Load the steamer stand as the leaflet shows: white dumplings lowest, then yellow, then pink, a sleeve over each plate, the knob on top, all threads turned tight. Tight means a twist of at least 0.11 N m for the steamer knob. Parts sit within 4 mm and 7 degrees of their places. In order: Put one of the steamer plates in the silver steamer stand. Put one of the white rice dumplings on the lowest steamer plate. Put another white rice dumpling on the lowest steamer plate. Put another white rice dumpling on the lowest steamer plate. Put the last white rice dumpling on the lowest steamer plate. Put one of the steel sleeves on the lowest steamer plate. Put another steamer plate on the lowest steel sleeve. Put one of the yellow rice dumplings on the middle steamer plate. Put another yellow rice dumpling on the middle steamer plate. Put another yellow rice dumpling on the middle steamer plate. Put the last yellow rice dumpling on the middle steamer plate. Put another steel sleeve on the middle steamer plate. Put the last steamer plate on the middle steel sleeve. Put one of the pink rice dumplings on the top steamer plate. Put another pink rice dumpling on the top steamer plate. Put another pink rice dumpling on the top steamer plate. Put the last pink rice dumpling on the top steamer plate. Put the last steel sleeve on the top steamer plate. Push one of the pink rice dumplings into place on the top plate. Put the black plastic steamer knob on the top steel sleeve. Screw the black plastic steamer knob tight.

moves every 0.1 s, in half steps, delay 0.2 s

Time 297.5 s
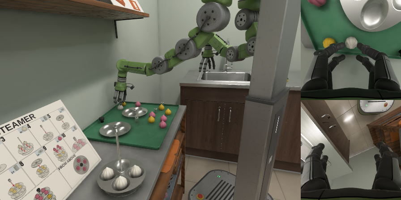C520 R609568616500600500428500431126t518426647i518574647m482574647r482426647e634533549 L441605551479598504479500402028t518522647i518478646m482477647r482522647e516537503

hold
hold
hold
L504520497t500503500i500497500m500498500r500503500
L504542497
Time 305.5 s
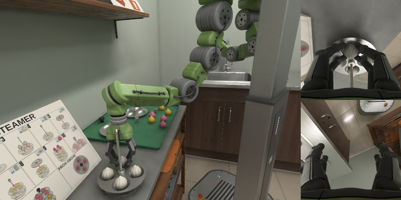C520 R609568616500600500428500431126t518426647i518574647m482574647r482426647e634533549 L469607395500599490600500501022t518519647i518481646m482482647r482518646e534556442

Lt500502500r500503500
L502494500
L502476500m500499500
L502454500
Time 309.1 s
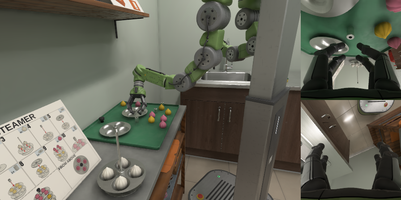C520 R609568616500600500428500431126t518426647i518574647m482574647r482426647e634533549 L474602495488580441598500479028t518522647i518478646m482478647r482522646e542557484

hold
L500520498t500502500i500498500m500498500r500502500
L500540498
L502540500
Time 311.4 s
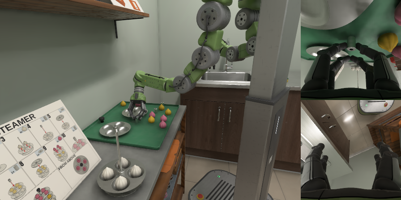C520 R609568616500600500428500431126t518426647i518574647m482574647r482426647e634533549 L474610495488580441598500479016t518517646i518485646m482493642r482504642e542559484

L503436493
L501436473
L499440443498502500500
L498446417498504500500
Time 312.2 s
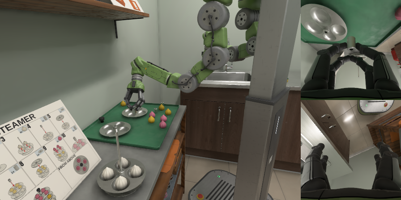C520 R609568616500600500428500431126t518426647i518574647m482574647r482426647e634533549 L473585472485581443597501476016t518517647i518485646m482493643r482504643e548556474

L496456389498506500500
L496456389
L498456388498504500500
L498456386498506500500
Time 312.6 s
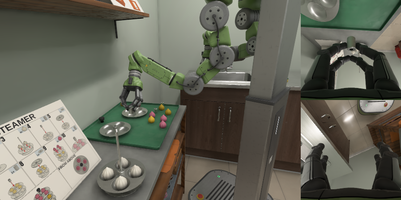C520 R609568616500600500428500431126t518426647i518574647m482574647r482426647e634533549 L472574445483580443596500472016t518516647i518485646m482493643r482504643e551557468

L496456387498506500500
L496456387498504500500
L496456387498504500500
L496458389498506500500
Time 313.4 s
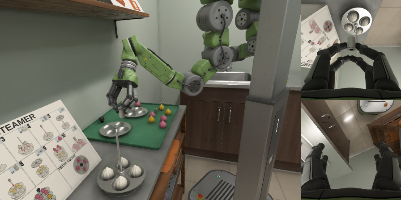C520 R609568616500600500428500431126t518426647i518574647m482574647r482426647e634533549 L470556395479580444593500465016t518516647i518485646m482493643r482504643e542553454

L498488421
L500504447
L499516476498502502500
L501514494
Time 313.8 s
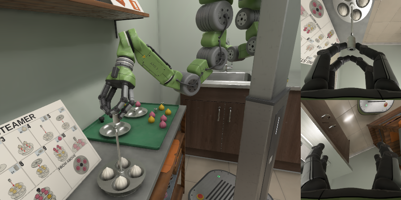C520 R609568616500600500428500431126t518426647i518574647m482574647r482426647e634533549 L469555379478580445593500463016t518516647i518485646m482493643r482504643e537550445

L502506502
L502500502
hold
hold
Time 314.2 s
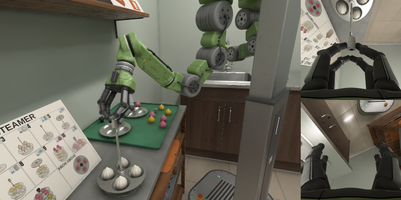C520 R609568616500600500428500431126t518426647i518574647m482574647r482426647e634533549 L469557379477580444592500462016t518516647i518485646m482493643r482504643e538551446

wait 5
L504498501
hold
hold
hold
L502500500t500482492i500523490
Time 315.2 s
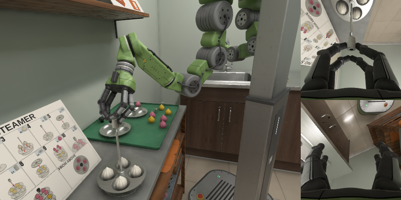C520 R609568616500600500428500431126t518426647i518574647m482574647r482426647e634533549 L469557380477580444592500462016t518516647i518485646m482493643r482504643e538551446

L502504500
L502506500
L504508499
L504510499
L502510500
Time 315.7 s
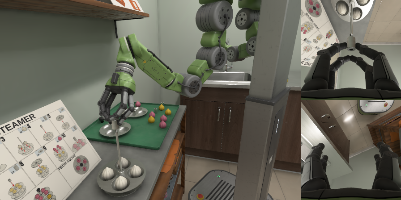C520 R609568616500600500428500431126t518426647i518574647m482574647r482426647e634533549 L469559379477580444593500462016t518516646i518484646m482493643r482504643e539552446

L502508502
hold
hold
L504502499
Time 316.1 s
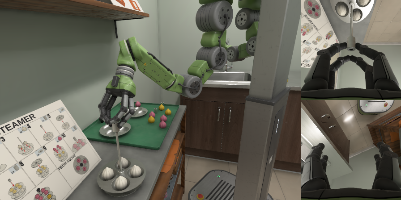C520 R609568616500600500428500431126t518426647i518574647m482574647r482426647e634533549 L469560380477580444592500462016t518516646i518484646m482493643r482504643e539553447

L504514499
L502532500
L502556500
L502576500
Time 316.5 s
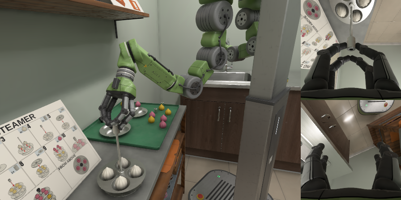C520 R609568616500600500428500431126t518426647i518574647m482574647r482426647e634533549 L469566380477580444593500462016t518516646i518484646m482493643r482504643e541554447

L502588500500500500500
L502594500
L502594502
L502586502
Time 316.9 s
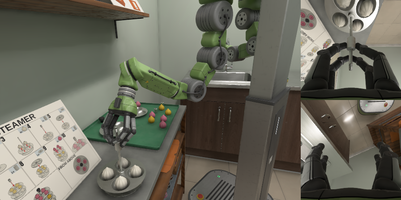C520 R609568616500600500428500431126t518426647i518574647m482574647r482426647e634533549 L469583379478580444593500462016t518516646i518484646m482493643r482504643e546560450

L502562502
L502536500
L504516499
hold
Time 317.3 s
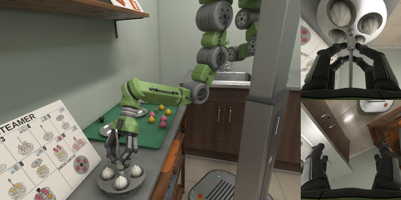C520 R609568616500600500428500431126t518426647i518574647m482574647r482426647e634533549 L469598380477580444593500462016t518516646i518484646m482493643r482504643e549562452

hold
L502498500
hold
hold
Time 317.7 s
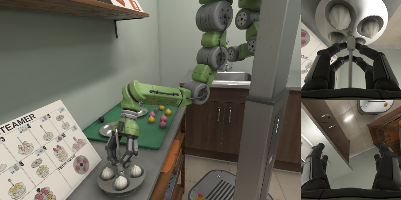C520 R609568616500600500428500431126t518426647i518574647m482574647r482426647e634533549 L469599380477580444593500462016t518516646i518484646m482493643r482504643e549563452

Lt501487494i499518493m500510495r500490495
Lt500496498i500506498m500504498r500497498
Lt500501500i500499500m500499500r500501500
Li500499500m500499500r500501500
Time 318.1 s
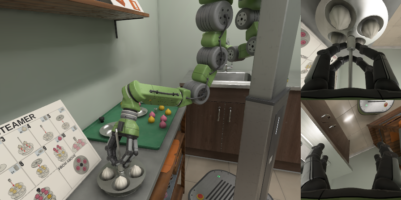C520 R609568616500600500428500431126t518426647i518574647m482574647r482426647e634533549 L469599380477580444593500462018t518517646i518484646m482493643r482505643e549563452

Lt500502500i500498500m500498500r500501500
Lt500502500i500498500m500498500r500502500
Lt500506500i500495500m500492501r500508501
Lt500507500i500493500m500488502r500515502
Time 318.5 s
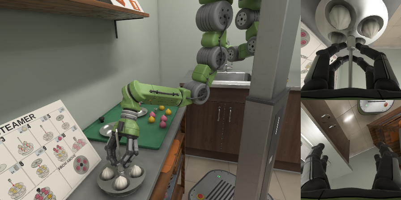C520 R609568616500600500428500431126t518426647i518574647m482574647r482426647e634533549 L469599380477580444593500462023t518519647i518481647m482490643r482507643e549563452

Lt500505500i500495500m500488503r500515503
Lm500491502r500512502
L502496502
L509480515m500497501
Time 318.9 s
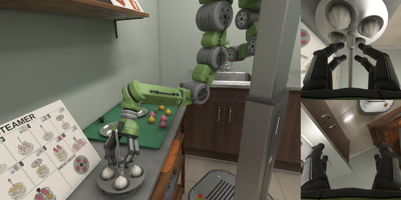C520 R609568616500600500428500431126t518426647i518574647m482574647r482426647e634533549 L469599380477580444593500462034t518525647i518476647m482478646r482521646e549563452

L514462530
L519448545r500501500
L521440555m500499500
L509454567500502500500
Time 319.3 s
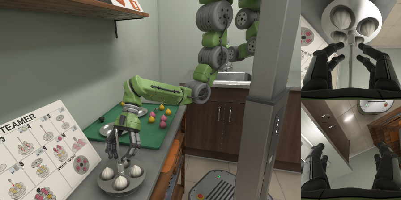C520 R609568616500600500428500431126t518426647i518574647m482574647r482426647e634533549 L472591386477580444592500462034t518525647i518475647m482476647r482524646e552563455

L494478581
L477496597500504498500
L465510609500508498500
L462516614502508500500
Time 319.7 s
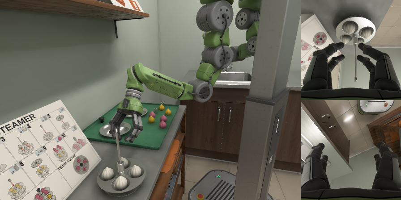C520 R609568616500600500428500431126t518426647i518574647m482574647r482426647e634533549 L469585407476579444591500459034t518525647i518475647m482475647r482525646e554562459

L462518616502508502500
L462518614502508500500
L461520612502508500500
L460520614500508502500
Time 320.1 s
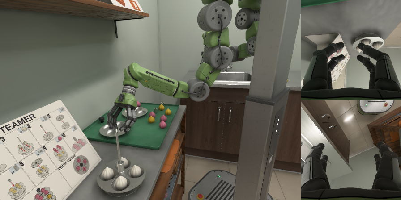C520 R609568616500600500428500431126t518426647i518574647m482574647r482426647e634533549 L461589429473580446589500455034t518525647i518475647m482475647r482525646e552562463

L460520614500508500500
L459520612502508500500
L461522610502508500500
L465524601502508502500
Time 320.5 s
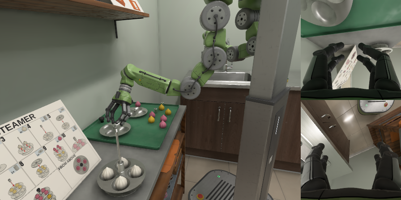C520 R609568616500600500428500431126t518426647i518574647m482574647r482426647e634533549 L451595458470579447586499449034t518525647i518475647m482475647r482525646e544561470

L471526581502506502500
L484526550502504500500
L494522522
L501514504502502502500
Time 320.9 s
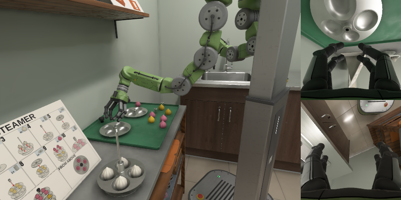C520 R609568616500600500428500431126t518426647i518574647m482574647r482426647e634533549 L445600473468579448585499447034t518525647i518475647m482475647r482525646e537559476

L502504498502502502500
hold
hold
hold
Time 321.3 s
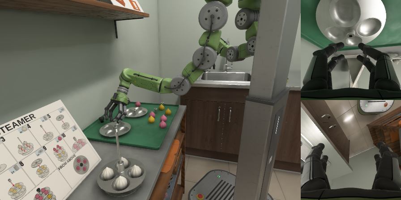C520 R609568616500600500428500431126t518426647i518574647m482574647r482426647e634533549 L445602473467580449584500446034t518525647i518475647m482475647r482525646e537559476

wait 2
L502498500
hold
L502510500
L500530500
L500538500
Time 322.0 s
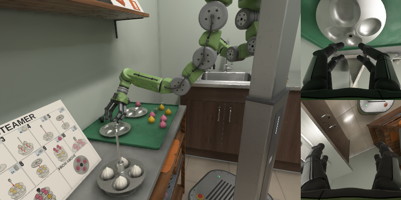C520 R609568616500600500428500431126t518426647i518574647m482574647r482426647e634533549 L445604473467580449584500446034t518525647i518475647m482475647r482525646e537559476

L500532498
L502524498
hold
hold
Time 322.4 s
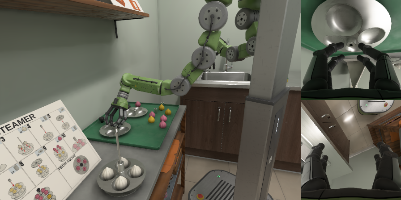C520 R609568616500600500428500431126t518426647i518574647m482574647r482426647e634533549 L445610473467580449584500446034t518525647i518475647m482475647r482525646e537560476

hold
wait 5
Lt500497500i500503500m500503500r500498501
Lt500492500i500509500m500509500r500493501
Lt500493500i500505500m500506500r500495500
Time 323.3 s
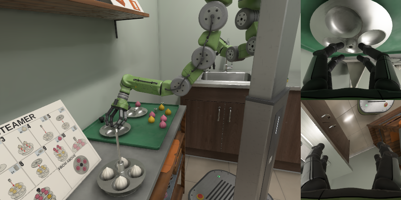C520 R609568616500600500428500431126t518426647i518574647m482574647r482426647e634533549 L445610473467580449584500446034t518525647i518476647m482475647r482524646e537560476

Lt500493498i500510497m500510497r500490497
Lt500487495i500520492m500520492r500480492
Lt500485493i500524489m500522490r500478490
L502494500t500489495i500517493m500512495r500488495
